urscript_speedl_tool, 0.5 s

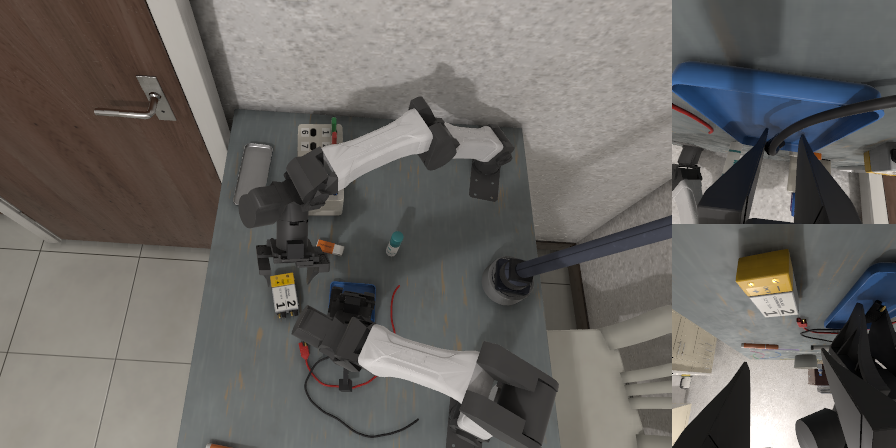R -63 887 251, -3 67 -75, 98 16 11, 75. L 59 971 197, 11 73 67, -98 -1 17, 33. Camera 988, 3 92 39, 100 -4 0

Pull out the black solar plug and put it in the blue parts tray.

speedl(in_tool([0.000, 0.000, 0.000, 0.00, 0.00, 0.00]), a=5) # right
rq_move(0) # right
speedl(in_tool([-0.003, -0.010, -0.009, 0.03, 0.01, -0.02]), a=5) # left
rq_move(125) # left
